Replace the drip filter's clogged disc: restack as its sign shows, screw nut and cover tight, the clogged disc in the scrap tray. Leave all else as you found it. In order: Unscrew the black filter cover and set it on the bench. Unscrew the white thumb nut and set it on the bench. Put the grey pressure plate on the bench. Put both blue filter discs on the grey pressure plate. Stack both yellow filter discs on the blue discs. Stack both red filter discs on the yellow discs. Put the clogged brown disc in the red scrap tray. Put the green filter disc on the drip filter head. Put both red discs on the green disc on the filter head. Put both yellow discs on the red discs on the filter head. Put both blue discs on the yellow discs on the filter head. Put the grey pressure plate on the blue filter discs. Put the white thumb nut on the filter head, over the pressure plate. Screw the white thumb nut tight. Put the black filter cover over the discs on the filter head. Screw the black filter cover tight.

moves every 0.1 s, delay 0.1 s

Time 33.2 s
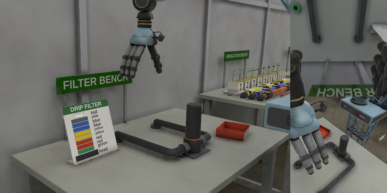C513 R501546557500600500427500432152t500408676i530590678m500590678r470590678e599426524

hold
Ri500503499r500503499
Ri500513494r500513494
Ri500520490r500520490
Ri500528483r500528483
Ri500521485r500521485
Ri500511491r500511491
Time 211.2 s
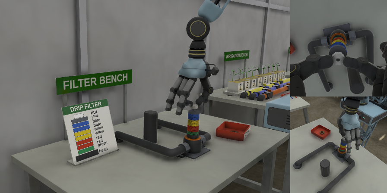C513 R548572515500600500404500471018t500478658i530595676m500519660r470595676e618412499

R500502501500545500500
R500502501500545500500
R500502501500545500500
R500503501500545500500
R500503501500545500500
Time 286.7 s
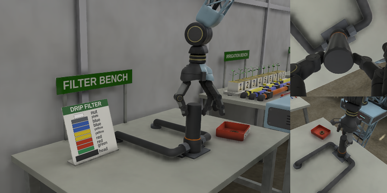C513 R548577514500600500598500518053t500460676i530599675m500537678r470595676e609414482

R500499503t500500499m500500499
R500493501t500499500m500501500
R500484501500501500500t500495500i500506497m500506500r500507497
R500469500t500490500i500514491m500511500r500518490
R501456500t500488500i500518488m500512500r500520488
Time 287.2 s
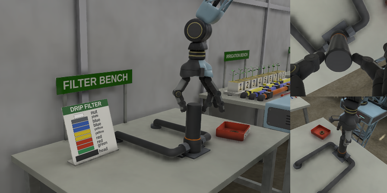C513 R548570515500600500599500516063t500456675i530605672m500542678r470602673e616412482

R501451500t500488500i500515489m500511500r500518488
R501453501t500488500i500511491m500510500r500513491
R500464500t500488500m500511500r500509493
R500477500t500492500i500505496r500505496
R500490500i500508493
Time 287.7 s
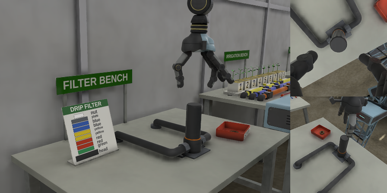C513 R548549515500600500599500516096t500439676i530619662m500559678r470623658e634407485

Ri500505496r500501499
R500500500i500504497
Rr500501499
Rr500503497
hold
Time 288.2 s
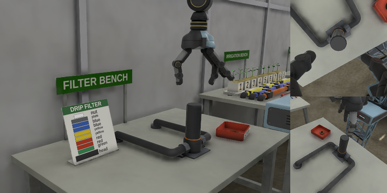C513 R548548515500600500599500516099t500438676i530624658m500560678r470623659e635407485

hold
hold
hold
hold
hold
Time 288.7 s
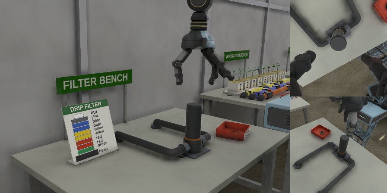C513 R548548515500600500599500516099t500438676i530624658m500560678r470622659e635407485

done
